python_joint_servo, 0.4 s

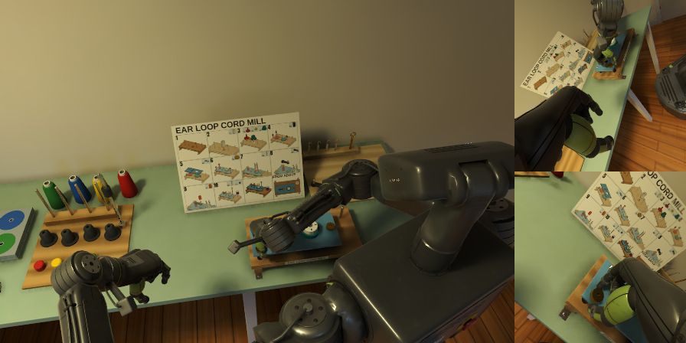R joints 72 -9 -90 96 37 -108 108, 387 134 858, 0 0 -100, 98 -19 0, 16, tips 16 25 124, 15 69 126, 6 44 67, -10 41 59, -22 40 54. L joints 76 99 -67 103 127 -80 -62, 332 432 996, -1 -1 -100, -40 92 0, 25, tips 15 -19 125, 15 -74 125, 7 -44 74, -10 -41 66, -21 -39 60. Torso joints 379. Base. Camera -144 405 1770, 63 -32 -71, -48 -88 -3
right.servo_j([1.249, -0.152, -1.577, 1.676, 0.652, -1.891, 1.890])
right.gripper.move(0.016)
right.move_thumb(0.016, 0.025, 0.124)
right.move_index(0.015, 0.069, 0.126)
right.move_middle(0.006, 0.044, 0.067)
right.move_ring(-0.010, 0.041, 0.059)
right.move_little(-0.022, 0.040, 0.054)
left.servo_j([1.320, 1.722, -1.175, 1.792, 2.211, -1.400, -1.082])
left.gripper.move(0.025)
left.move_thumb(0.015, -0.019, 0.125)
left.move_index(0.015, -0.074, 0.125)
left.move_middle(0.007, -0.044, 0.074)
left.move_ring(-0.010, -0.041, 0.066)
left.move_little(-0.021, -0.039, 0.060)
torso.move(0.379)
base.move(0.000, 0.000, 0.000)

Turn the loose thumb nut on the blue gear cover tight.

right.servo_j([1.319, -0.003, -1.599, 1.830, 0.676, -1.602, 1.560])
right.gripper.move(0.018)
right.move_thumb(0.015, 0.024, 0.125)
right.move_index(0.015, 0.070, 0.126)
right.move_middle(0.007, 0.044, 0.071)
right.move_ring(-0.010, 0.041, 0.064)
right.move_little(-0.022, 0.040, 0.058)
left.servo_j([1.320, 1.721, -1.174, 1.793, 2.211, -1.400, -1.080])
left.move_thumb(0.015, -0.019, 0.124)
left.move_ring(-0.010, -0.040, 0.065)
left.move_little(-0.022, -0.039, 0.059)
